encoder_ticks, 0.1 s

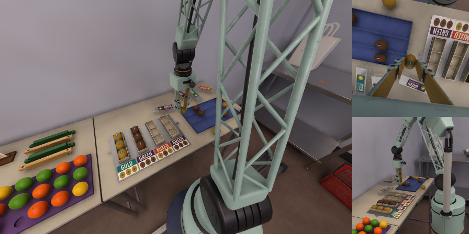R joints 17 18 130 -3 31 -17, 537 -159 978, 0 -2 -100, -4 100 -2, 41. Torso joints 63. Base. Head -30 46. Camera 49 170 1493, 60 -35 -72, -50 -87 0
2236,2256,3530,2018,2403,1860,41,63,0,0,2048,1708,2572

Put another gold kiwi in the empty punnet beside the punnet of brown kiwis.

2183,2255,3534,2053,2401,1895,39,63,0,0,2048,1708,2572
